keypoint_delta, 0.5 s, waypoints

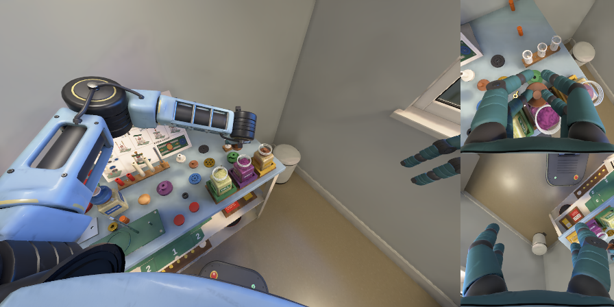R 388 223 136, 0 100 0, -98 0 21, 112, tips 19 -66 131, 19 66 131, -19 66 131, -19 -66 131. L 27 440 451, -3 79 62, 100 0 6, 10, tips 19 13 131, 19 -13 131, -19 -14 131, -19 13 131. Base. Head 12 50. Camera 636, 0 77 64, 100 0 0

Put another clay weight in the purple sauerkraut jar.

R500500500500500500500500500t500500500i500500500m500500500r500500500 L515505470495500500505500500t500500501i500500500m500511496r500489496 B500500500 E501500
